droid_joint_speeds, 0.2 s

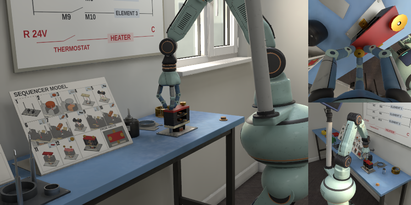R joints -25 14 124 -6 35 -168, 343 162 128, 1 0 -100, -95 -30 0, 24, tips 0 -21 147, 17 10 148, -17 10 147. Torso joints 279. Base. Camera -562 1434 445, 60 -77 -19, -79 -61 -4

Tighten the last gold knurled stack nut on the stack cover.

[0.00, 0.00, 0.00, 0.00, 0.00, 0.96, 0.93, 0.000, 0.014, -0.005, -0.018, -0.010, -0.007, -0.002, -0.004, -0.006, 0.000, 0.000, 0.000, 0.00]
